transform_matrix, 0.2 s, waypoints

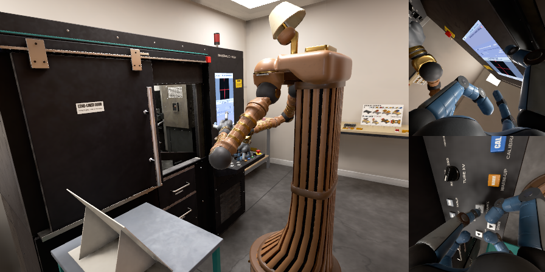R 550 -206 852, 37 0 -93, -66 71 -26, 14, tips 0 0 179, 35 0 132, 0 34 132, -34 0 132. L 526 -18 1202, 50 -86 9, 87 50 0, 150, tips 0 93 178, -26 0 113, 0 -77 179, -77 0 179. Base. Camera -427 1391 1492, 63 -74 -22, -77 -64 -5
right matrix: -0.655 -0.657 0.373 0.550 -0.708 0.706 0.001 -0.206 -0.264 -0.264 -0.928 0.852; gripper: 0.014; thumb: 0.000 0.000 0.179; index: 0.035 0.000 0.132; middle: 0.000 0.034 0.132; ring: -0.034 0.000 0.132
left matrix: 0.040 0.866 0.498 0.526 -0.079 0.500 -0.862 -0.018 -0.996 -0.005 0.089 1.202; gripper: 0.150; thumb: 0.000 0.093 0.178; index: -0.026 0.000 0.113; middle: 0.000 -0.077 0.179; ring: -0.077 0.000 0.179
base: 0.000 0.000 0.000

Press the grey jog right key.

right ring: -0.034 0.000 0.133
left matrix: 0.039 0.867 0.497 0.526 -0.079 0.499 -0.863 -0.018 -0.996 -0.005 0.088 1.202; gripper: 0.151; thumb: 0.000 0.092 0.178; index: -0.026 0.000 0.114
